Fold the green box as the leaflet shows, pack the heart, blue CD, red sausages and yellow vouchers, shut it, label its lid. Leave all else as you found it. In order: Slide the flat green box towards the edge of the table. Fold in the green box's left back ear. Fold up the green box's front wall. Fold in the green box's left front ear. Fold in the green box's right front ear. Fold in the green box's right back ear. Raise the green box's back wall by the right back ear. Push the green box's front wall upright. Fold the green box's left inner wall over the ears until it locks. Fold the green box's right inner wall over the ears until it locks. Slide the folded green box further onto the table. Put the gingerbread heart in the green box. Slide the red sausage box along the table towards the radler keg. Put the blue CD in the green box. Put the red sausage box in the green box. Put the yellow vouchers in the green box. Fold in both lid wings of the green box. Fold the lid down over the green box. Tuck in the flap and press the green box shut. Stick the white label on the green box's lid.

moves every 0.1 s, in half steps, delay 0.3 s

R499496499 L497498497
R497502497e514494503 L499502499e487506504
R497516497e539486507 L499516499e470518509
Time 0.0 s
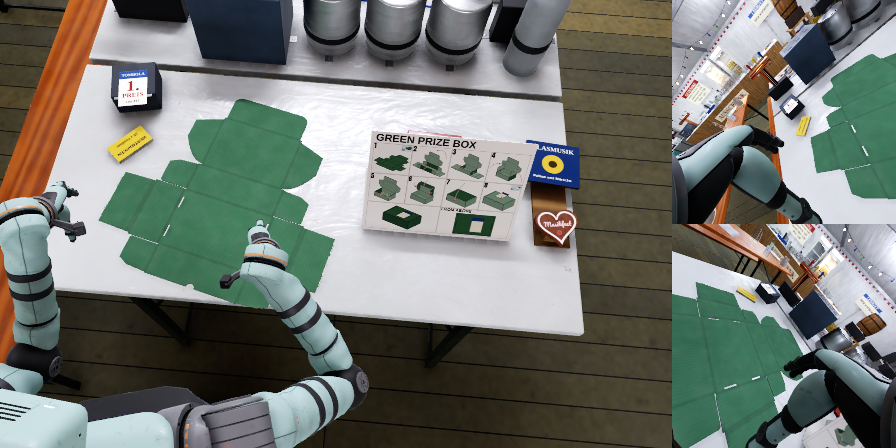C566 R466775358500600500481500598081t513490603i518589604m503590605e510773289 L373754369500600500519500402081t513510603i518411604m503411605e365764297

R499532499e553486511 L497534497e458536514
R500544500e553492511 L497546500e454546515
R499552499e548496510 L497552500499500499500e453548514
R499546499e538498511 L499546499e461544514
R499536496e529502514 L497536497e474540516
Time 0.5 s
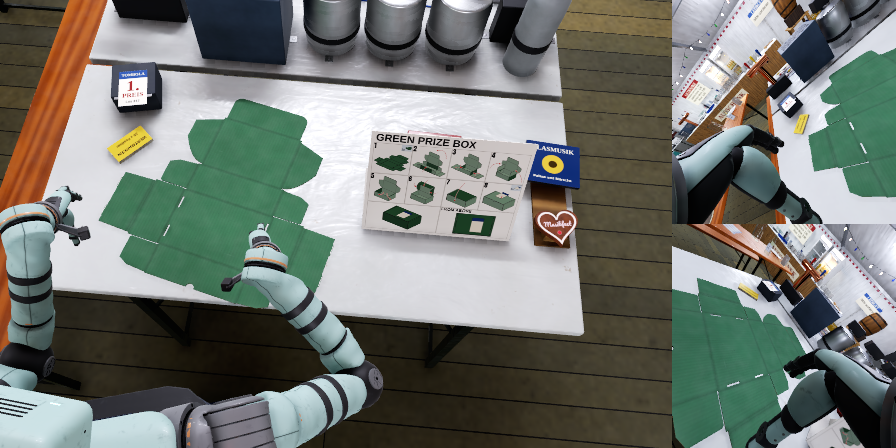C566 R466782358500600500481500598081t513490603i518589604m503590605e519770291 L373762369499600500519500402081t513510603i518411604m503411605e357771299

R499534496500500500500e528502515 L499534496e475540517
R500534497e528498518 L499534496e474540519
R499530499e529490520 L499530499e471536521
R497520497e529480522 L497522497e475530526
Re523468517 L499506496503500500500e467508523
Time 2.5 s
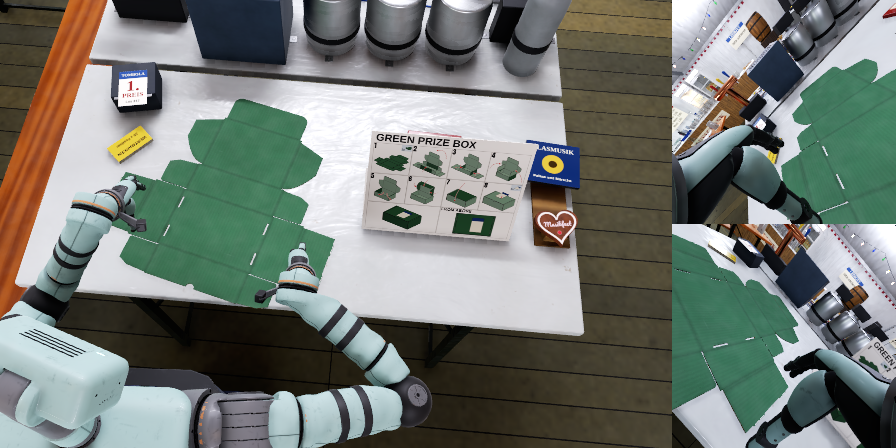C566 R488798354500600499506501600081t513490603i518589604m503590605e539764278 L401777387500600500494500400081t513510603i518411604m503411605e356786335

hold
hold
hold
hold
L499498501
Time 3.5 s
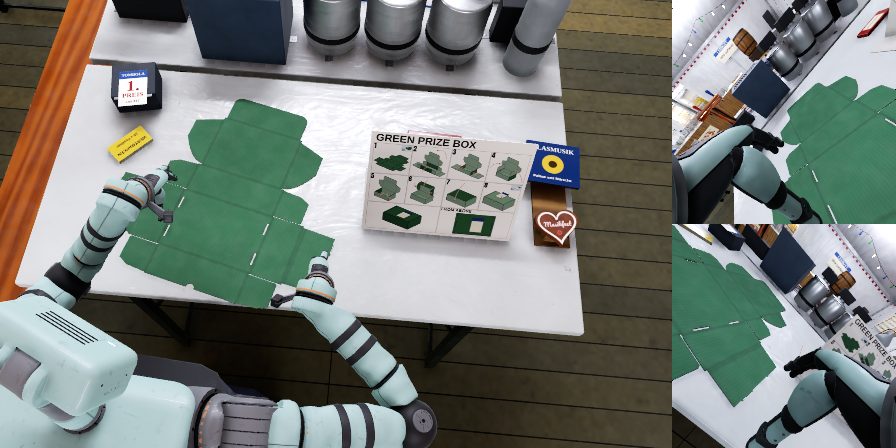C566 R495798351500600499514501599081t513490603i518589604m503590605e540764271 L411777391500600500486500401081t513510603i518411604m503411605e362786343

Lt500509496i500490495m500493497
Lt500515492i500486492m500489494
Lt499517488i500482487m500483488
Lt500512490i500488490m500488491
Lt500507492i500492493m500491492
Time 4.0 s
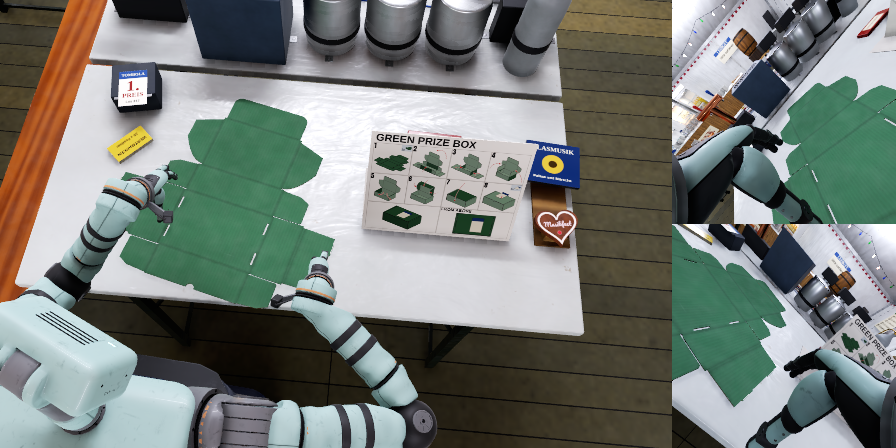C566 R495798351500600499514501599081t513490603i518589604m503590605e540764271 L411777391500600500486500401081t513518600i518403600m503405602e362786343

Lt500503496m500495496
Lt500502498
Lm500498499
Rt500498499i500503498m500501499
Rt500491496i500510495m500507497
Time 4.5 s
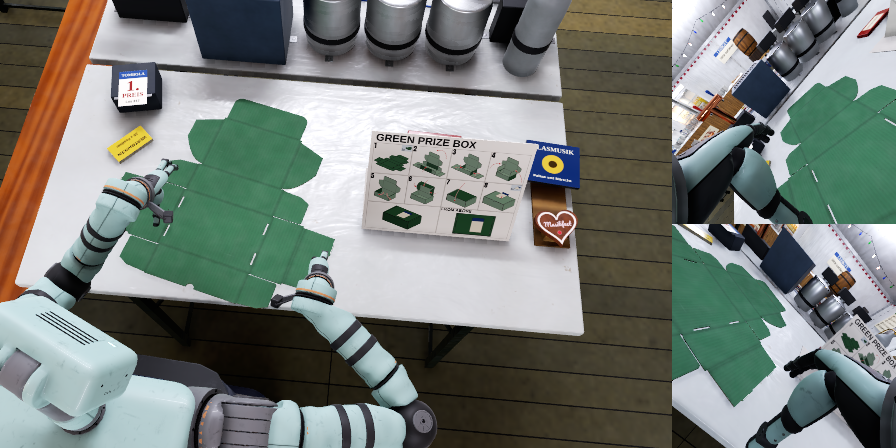C566 R495798351500600499514501599081t513490603i518589604m503590605e540764271 L411777391500600500486500401081t513531589i518390590m503390591e362786343

Rt499485492i500517490m500514492
Rt498483488i500518487m500515490
Rt500487489m500514489
Rm500509492
hold
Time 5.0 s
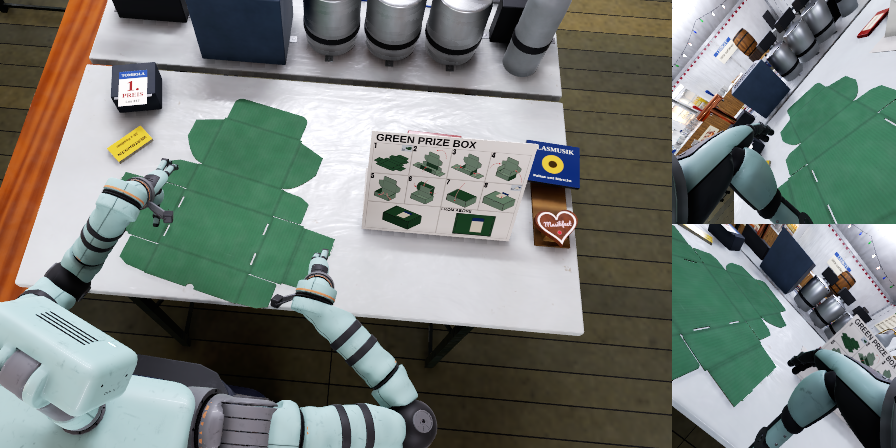C566 R495798351500600499514501599081t512476596i518604596m503601598e540764271 L411777391500600500486500401081t513531589i518390590m503389591e362786343

hold
R492512518500502500500 L471526521499516501500
R487526539497502500500 L443554544497532503500
R482532549497502500500 L431566555497538500500
R485532546497504500500 L431566555497538500500
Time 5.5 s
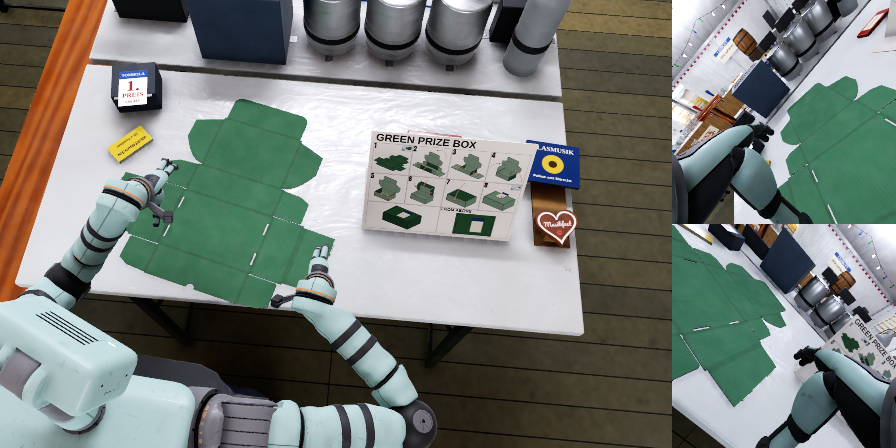C566 R495799352500600499515501599081t512469589i518610590m503610591e539766273 L409780392499600500481499402081t513531589i518390590m503389591e356785344

R487532542497504500500 L434564552497538500500
R487530542497504500500 L436564551497538500500
R485530543499504501500 L434564552499536501500
R487532545499504501500 L435566554499536501500
R487532545497504500500 L435566554499538501500
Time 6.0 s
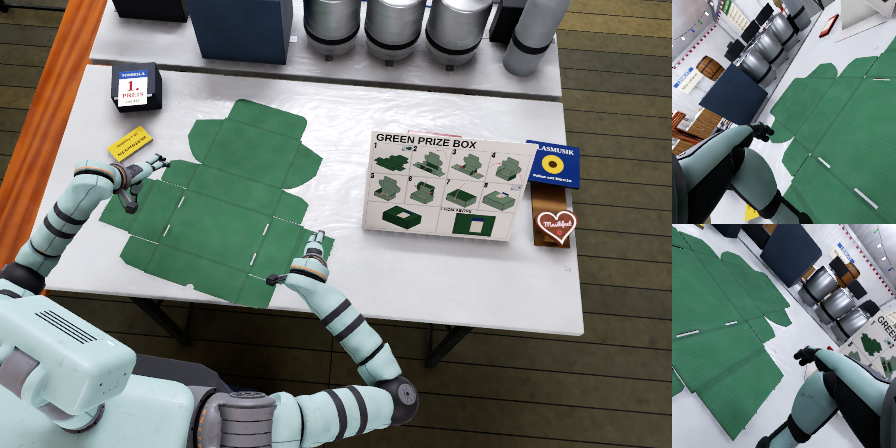C566 R492808364499600496518504598081t512469589i518610590m503610591e534774283 L393797406497600497451496413081t513531589i518390590m503389591e337786342

R487532545 L436566551499538501500
R484538547499504501500 L436566551497536503500
R484544547499504501500 L443566547498534504500
R489550532 L463564528500524503500
R491554514500502500500 L484556506501512501500
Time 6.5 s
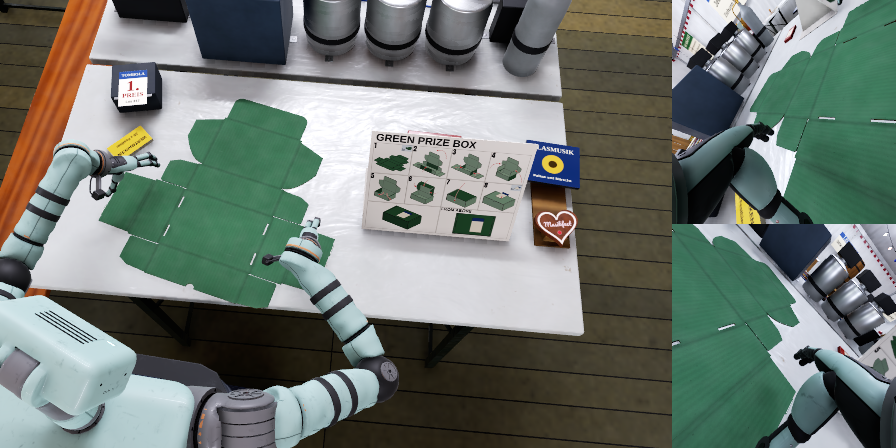C566 R487819378498600492522508597081t512469589i518610590m503610591e524782296 L374818423494600494422492438081t513531589i518390590m503389591e332781345

R496538501 L497538497
R499520496 L499520496
R500510497 L499510496
Rm500499502
Lm501503502
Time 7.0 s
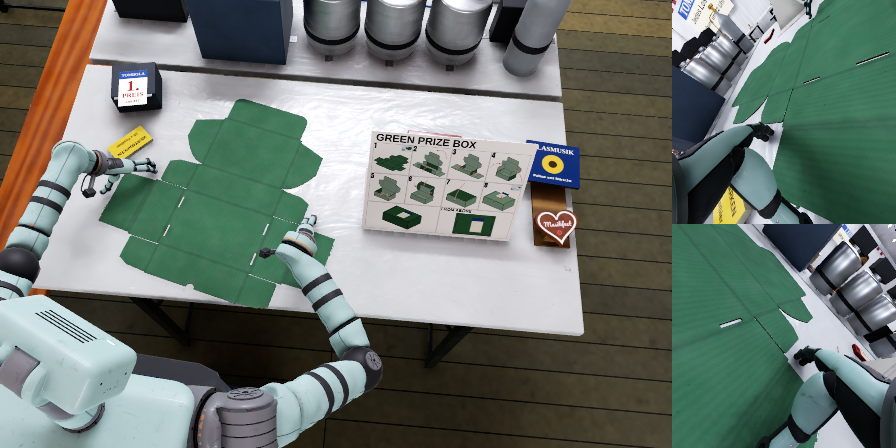C566 R485830383498600492523508597081t512469589i518610590m503612589e518787299 L368830427494600496415492447081t513531589i518390590m503388590e336779347

Rm500498503
R499504499 L504504496m500503503
R485502489m500497503 L512502481i500501500m500503503
R472500482496498501500m501496503 L517500462m501503503
R476500476496492501500m502494504 L502500441497494503500m502504504
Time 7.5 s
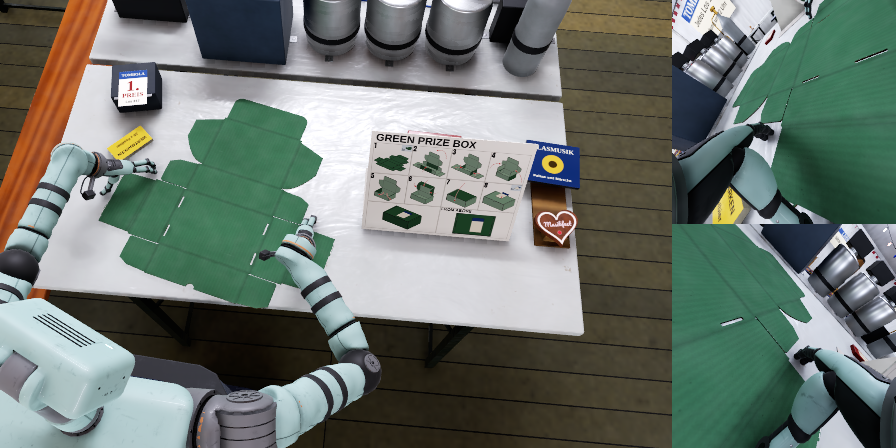C566 R485831383499600494523506597081t512469589i518610590m503613589e518787299 L369831427495600497415494447081t513531589i518389589m503388589e336780347

R487500474496488501500 L485500422497488503500m503505504
R494500473496484501500m502492505 L480500413497486503500m502506504
R497500476496484501500m502492505 L481502411497486503500m502507504e456540432
R500500476496484501500m502491505 L482502413496486504500e462534432
R498502474496484501500 L485502416494486503500m501507503
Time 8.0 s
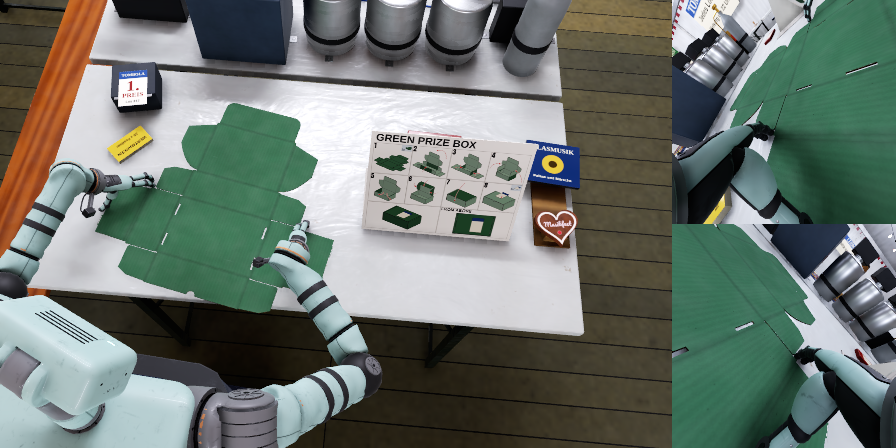C566 R481831378499600493516507599081t512469589i518610589m503614589e519788296 L368830411494600497420493440081t513531589i518390589m503387590e325791333

R498502469496486501500m502491505 L487502415496488501500i500500501
R496502463496486501500 L488502413497488503500m501507504
R496502457496488501500 L489502412497490503500
R495502450496490501500m501491504 L489504412496492501500i501501501e477514431
R497504440496492501500m500491504 L492504412494494503500e482512433
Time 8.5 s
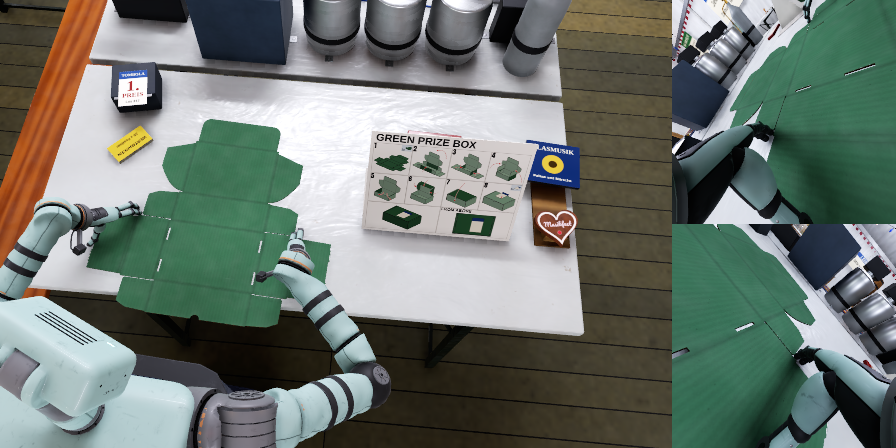C566 R481830371500600493502507600081t512469589i518610589m504612590e523786290 L364830389495600496429494430081t513531589i517389589m503390591e314798313

R497504438 L495502418494496503500e481506438
R498502456 L497502446
R499502482494498500500
Rm499493504
R500504497 Li500501501m502505503
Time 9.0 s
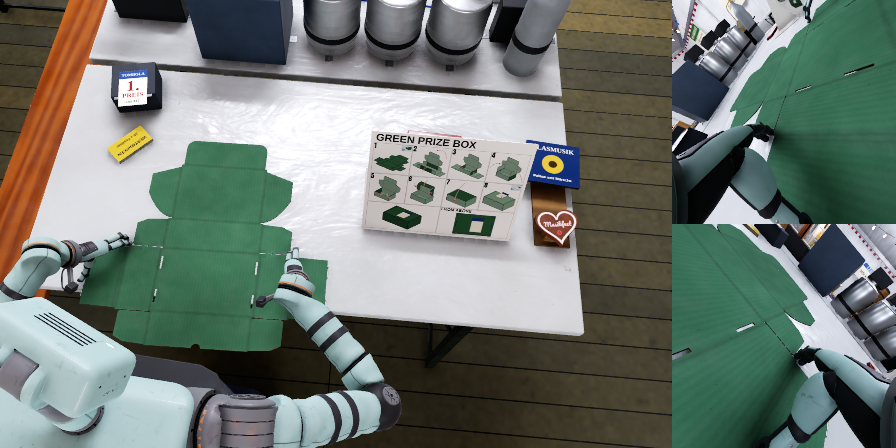C566 R480830358500600494497506600081t512469589i518610589m504610591e527785280 L362830369496600495432494427081t513531589i518389590m503390591e309801296

R500500497 L500500497i500501501
R500480500m499494504 L500476500m501505502
R494460503497498500500 L501450504496500501500
R459466494501488501500m500502499 L498454507488496492500i500500499m499498499
R419486482503476503500m500506497 L494474508478492482500m499496498
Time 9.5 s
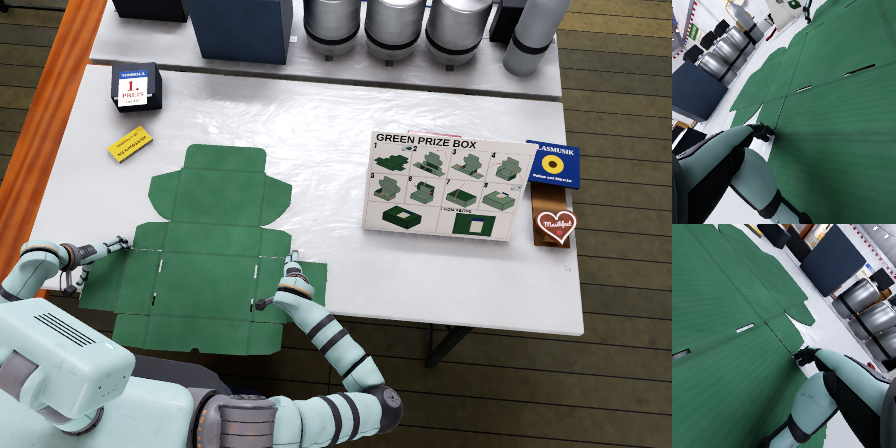C566 R480829359501600492496508600081t512469589i518610590m503606593e528784281 L362828369495600494432492427081t513531589i518390590m505393593e308800297

R400496477504470502500 L493482510473492476500m499496498
R398498477504470502500m500504498 L494484511473492473500
R398500477506470503500 L494486511474492475500m500498499e499492520
R398500477506470503500 L495486510474492475500e502494517
R399498479506468503500 L497486508474492475500
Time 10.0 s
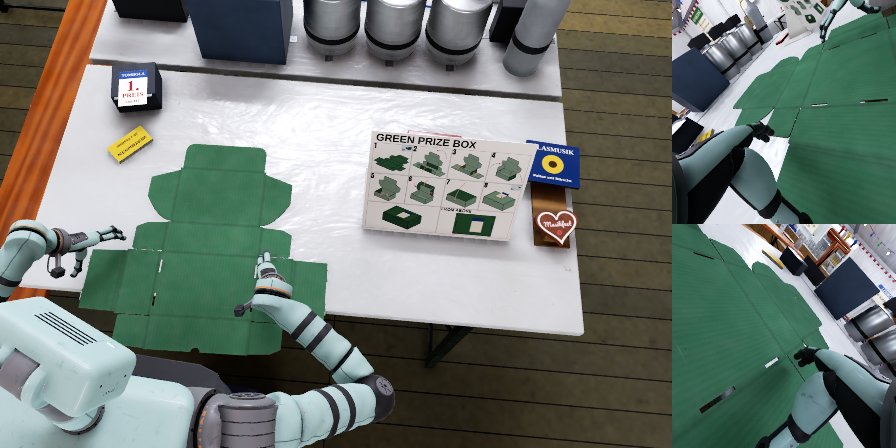C566 R459825355501600496475505597081t512469589i518610590m503610592e522789287 L362821371512596476435489425081t513531589i518390589m504390591e304795305

R400498477506470503500 L497488508474492478500
R400500477506470503500 L495488510474492478500
R407504479506472503500 L494486508474492475500
R444518486503482503500 L495488507474492475500
R483530494503494503500 L497488508474492475500
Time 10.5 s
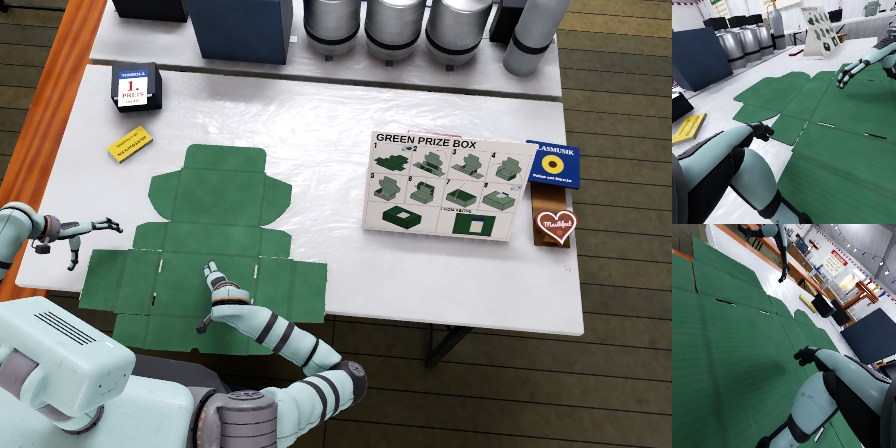C566 R431826350500600501448499586081t512469589i518610590m503611591e508797295 L361817374536582455438484423081t513531589i518390589m504389591e304792310

R500522497511500500500 L498488507474492475500
R503504497518500499500 L498488507474492478500
R503496494523500501500 L498490507474492478500
R503498494524500500500 L497492508474492475500e514506512
R502498496526500498500t501500500 L498492507474492475500e516506512
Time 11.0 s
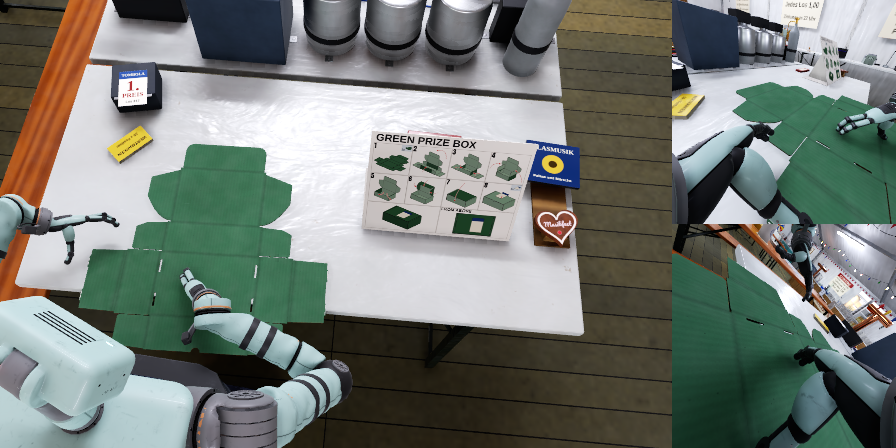C566 R424830348499600510442492581081t512469589i518610590m503611591e504800294 L361814376556557440439480423081t513531589i518390589m504389591e304791314

R502498496526500498500 L501494507474492478500e515504513
R503496494525500501500 L501498507474494478500
R502498496523500501500 L501506507476494476500
R503498497516500499500 L507530507480500481500
R501498499t500500501 L511554506485506487500
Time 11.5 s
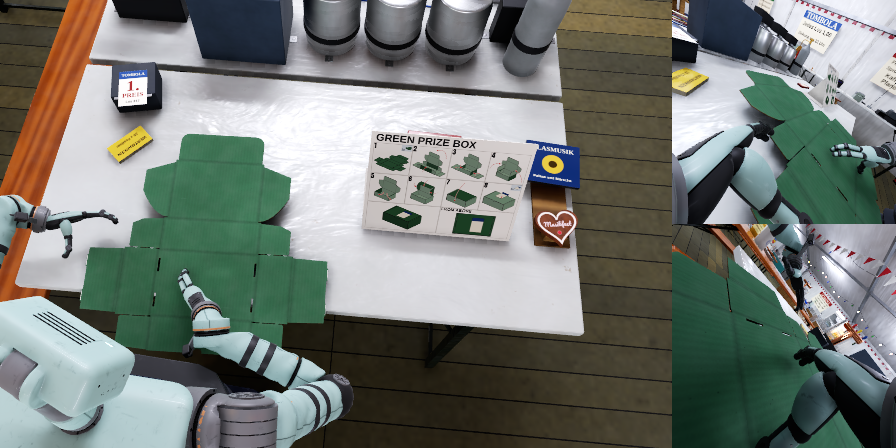C566 R424830348500595532441474577081t513469588i518610590m503611591e505802286 L361812378571526434439474425081t513531589i518390589m504389591e308791317

L510538505492506494500
L506512500
hold
R503498497501500501500t499501500
R501498499t498501500
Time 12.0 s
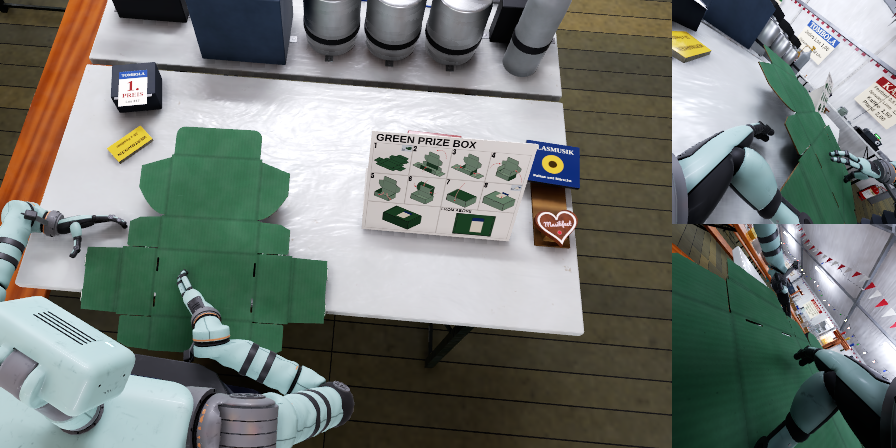C566 R424830348501593538441470575081t513468589i518610590m503611591e505803284 L362820380571509430435472430081t513531589i518390589m504389591e315793323

Rt499501500
hold
L500494497
Rt500500501 L502494496
hold
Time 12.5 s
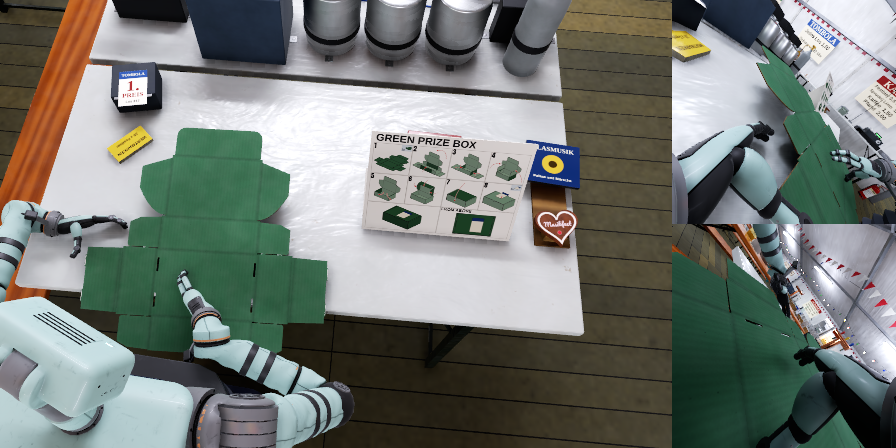C566 R424829348500593538441470575081t513469588i518610590m503611591e505803284 L362820380571510430435472429081t513531589i518390589m504389591e315793323

L501496499
hold
hold
L537496496
L574496495
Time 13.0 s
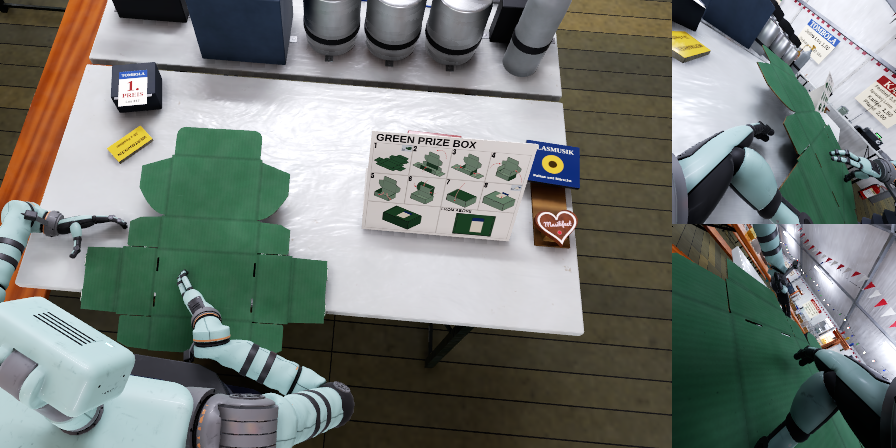C566 R424829348500593538441470575081t513469589i518610590m503611591e505803284 L362820380571510430435472429081t513531589i518390589m504389591e314793323

L587496494
Rt499501500 L585498495
L585496495
R501500499499500501500 L577498495503500500500
R501500501489500502500 L543504496516504499500
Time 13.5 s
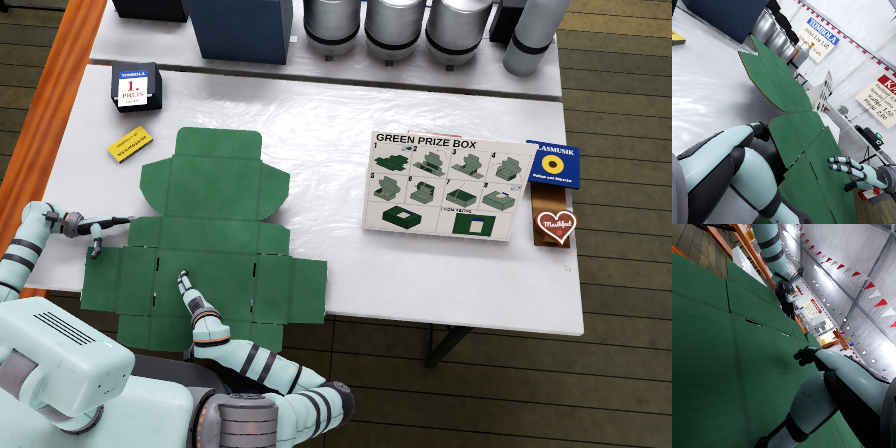C566 R424829348500593538441470575081t513469589i518610590m503611591e505803284 L379820379571510430435472430081t513531589i518390589m504389591e321797322

R500498503477500502500 L508510500528506498500
R500498503472500502500e498490537 L494514503534508499500
R499500501470500500500t501500500 L496514501535508500500
R500502503469500496500 L500510500531508501500
R501504501468500492500 L500508500527508500500
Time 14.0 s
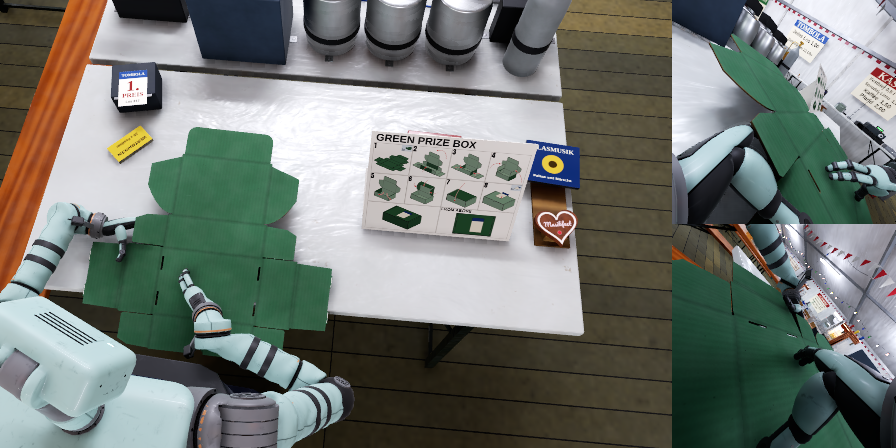C566 R424830348499597524442480579081t512469589i518610590m503611591e505802289 L389823379568522430431485429081t513531589i518390589m504389591e327799323

R501506501466502490500 L500508500524506500500
R499510501465502489500m501498502 L503504500524506500500i503500501
R500512500476500492500m501497503 L503494497528504498500i504500501
Rm501496504 L500484494533502497500i507500501
Rm502495505 L502478490536502497500
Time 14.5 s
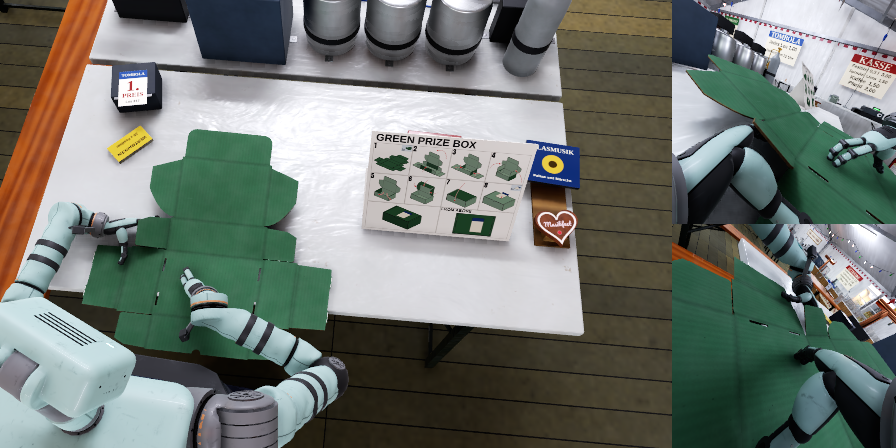C566 R424830348505600496442506581081t513469589i518611589m503613588e501800299 L388827379564539434427502432081t513531589i513390589m503389591e329800323

R500514497492500494500m502495506 L502476490537502496500i508499500e504516472
Rm502494506 L502478487537502496500i509498500
Rm502493507 L502480485537502496500i508497499
R501514499i501498501 L501480480537502496500i509497498
Rm502492507 L501480475537502496500i509497498
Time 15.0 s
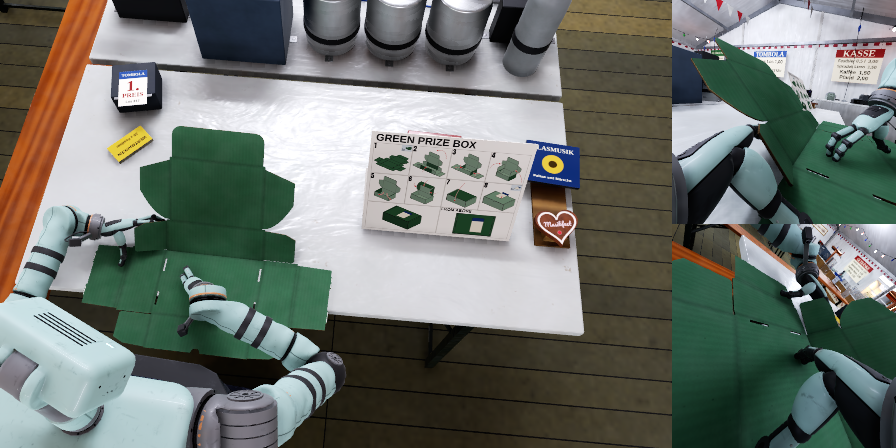C566 R424830348505600494443507582081t513469589i518611589m503614588e500799299 L388824378564557448427524436081t513531589i513392591m503389591e328803316

Ri500499501m502492507 L500480467536502497500i510498498
Rm502491507 L500484456533502497500
Rm502491508 L499492433523502498500
Ri500499501m502490508 L500494429
Ri500499501 L502492485e505502493
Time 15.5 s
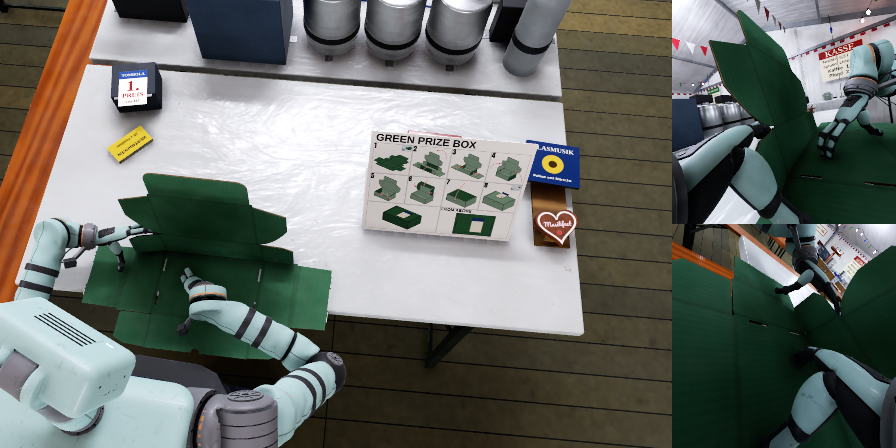C566 R424830348504600495442507581081t513469589i518610589m503613589e500799299 L388821371565570469427544447081t513531589i518390590m504389591e328808304

Rm501490508 L505494550496504498500e513492559
Rm500489508 L506502568480502499500
L502510552469502502500i504502502
Rm499489508 L501512534464502503500i500502502
R503516497489498494500m498489508 L500512524463500501500i499502502
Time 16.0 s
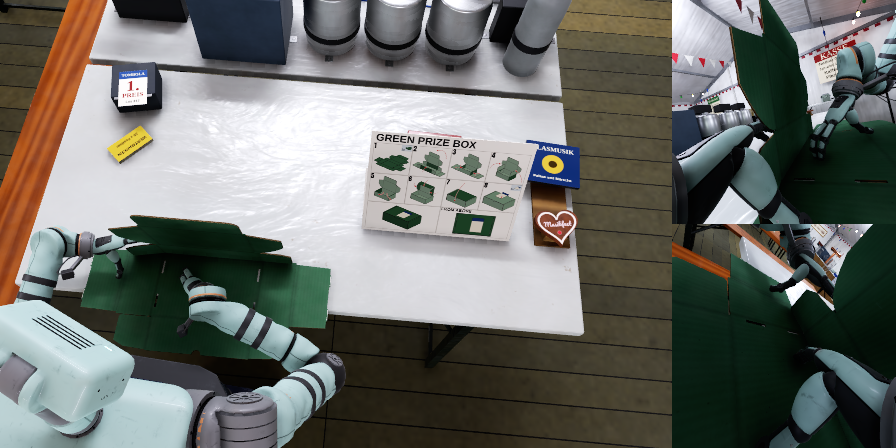C566 R424830348504600495442506581081t513469589i518609590m505613590e500799299 L388821372565568467428543446081t513531589i524388588m504389591e329808306

R507514505489484491500i499500500m498488508 L499512517462498503500i497502502
R512514513486470488500m498487508 L500512511463500504500
R515514519486466488500i500501499 L500512506464500503500
R515514519488464487500 L499514499466498501500i498501500
R516516518488464487500 L493508493470488500500
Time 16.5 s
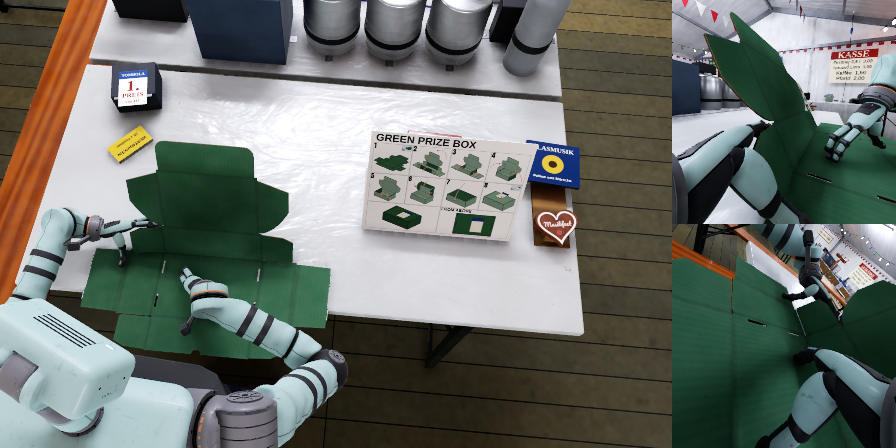C566 R425829350506600495433508574081t513469589i517609590m503611591e502797302 L389824378564553445427520435081t513531589i522390590m504389591e328802318

R516516518486464485500 L486502491477478499500i497500499
R516516518486464485500m499492506 L482498492483474496500i498499499
R516516518488464484500m499493506 L481496491486470497500
R516516518491464484500 L481496491486468497500i499499500e491520440
R518516516491466484500m500494506 L481496491486468497500
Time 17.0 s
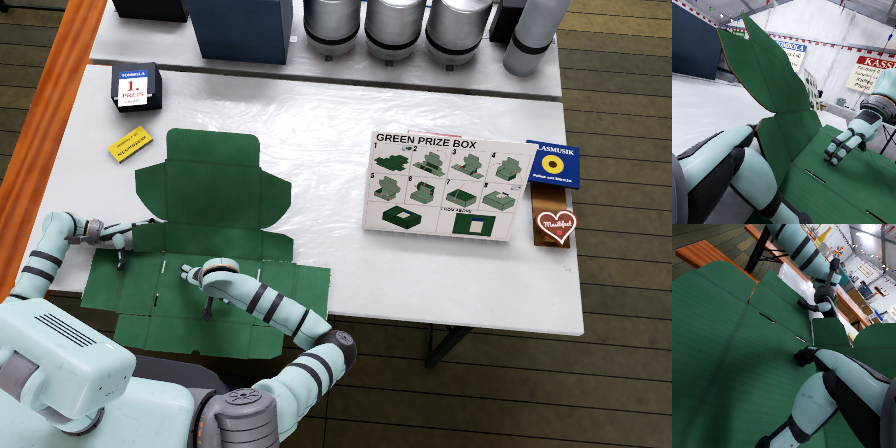C566 R428828355512599496412513547081t513469589i518610590m503608591e506789311 L386826377572538442437503423081t513531589i519391590m504389591e325803314

R514518509491478487500 L483496491486468497500
R507518502m500493506 L483496491487472495500
L489496494492482497500
R504518499
Rm501493506
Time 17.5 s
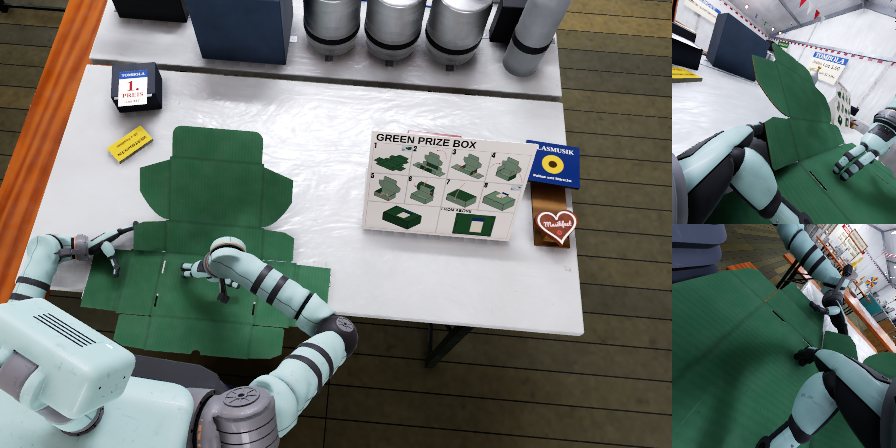C566 R431828358516599497404516524081t513469589i518610590m503611591e506785315 L382825375588529462462493408081t513531589i518390590m504389591e323807298

hold
hold
Rm501493505
L500500500
L500502500
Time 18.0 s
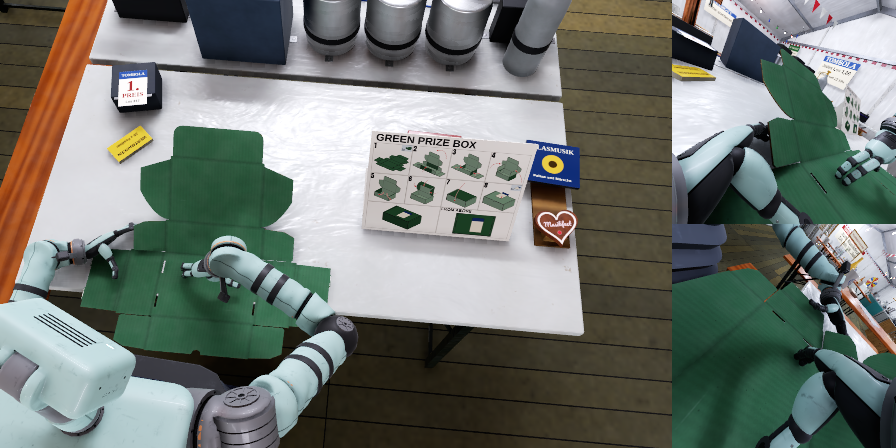C566 R431828359516599496404516525081t513469589i518610590m503611591e506785315 L382825375589528464464492407081t513531589i518390590m504389591e323808297

hold
hold
R503518497496500487500
hold
L496484496500506500500t500495505i500507505m500506505
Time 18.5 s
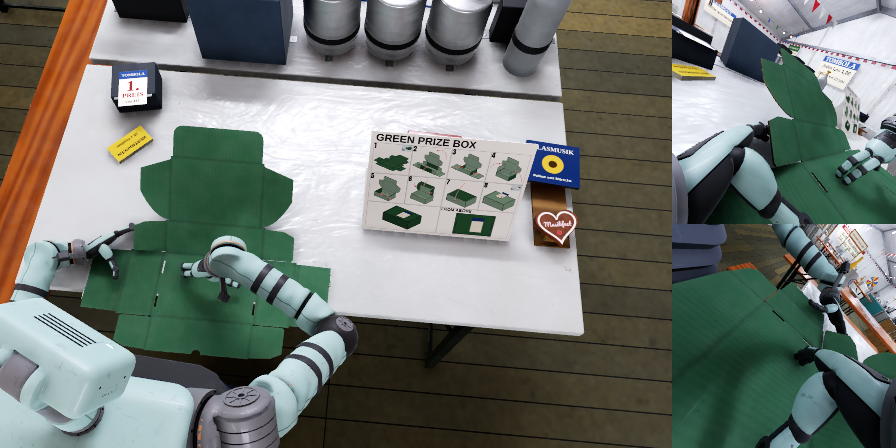C566 R431828359516599496404516525081t513469589i518610590m503611591e506785315 L382825375589528464464492407081t513531589i518390590m504389591e323808297

L489460491500520500500t500490509i500512509m500512509
L491448481500528500500t500489509i500513509m500512509
L501450469500528500500t500491506i500512508m500512508
L523458468501524501500i500513508m500512507
L548468481504516502500t500496502i501511506m500511505
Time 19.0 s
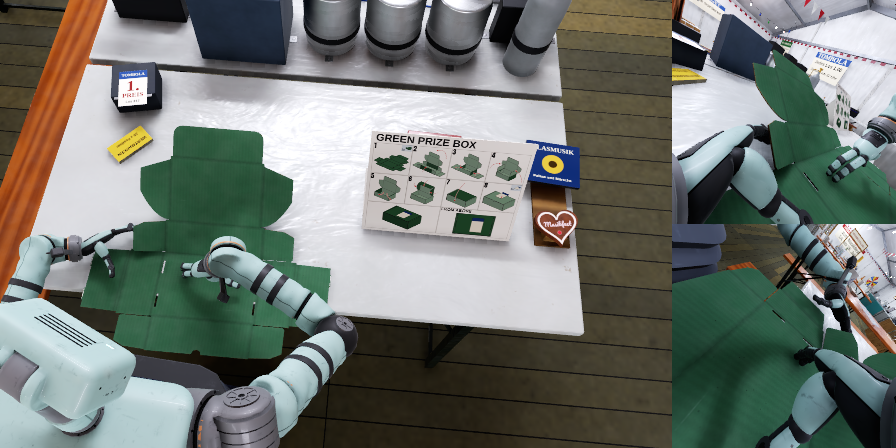C566 R431828359516599497405516525081t513469589i518610590m504610591e506785315 L380818372584529453453492412081t513524596i517398597m504399598e318805301

R506518497 L561484501511510506500t500495503i501507504m500505503
L566504521519508512500t500494504i501505502m500503501e542508537
L558516531523508517500t500493504e546506542
L544522530525508518500t500493502i500502501
L534530525526508519500t500484504i500509502m500505500
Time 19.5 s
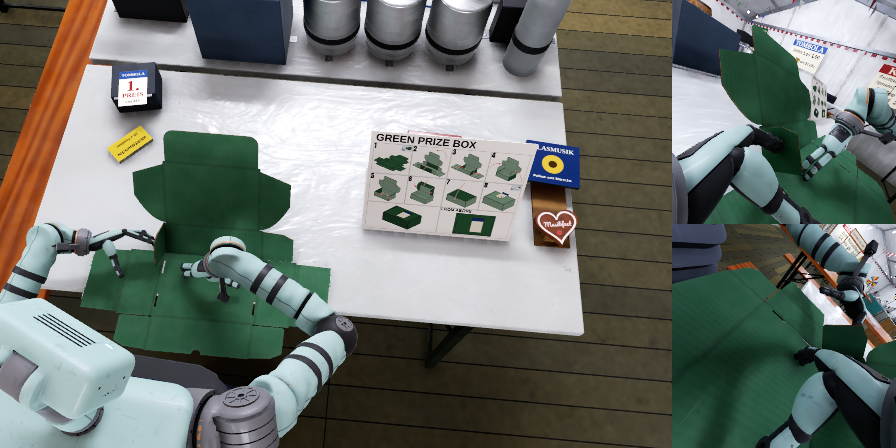C566 R431828359516599497405517525081t513469589i518610590m503611590e506784315 L392813370574538444441496419081t513515601i517412605m504411605e320804307

L532540525525508521500t501472504i500515503m500509501
L525534521519506515500t500502500i500496499m499498500
L512514513510502507500
L496488501496498498500m499490499
L478462493482494487500m499494499
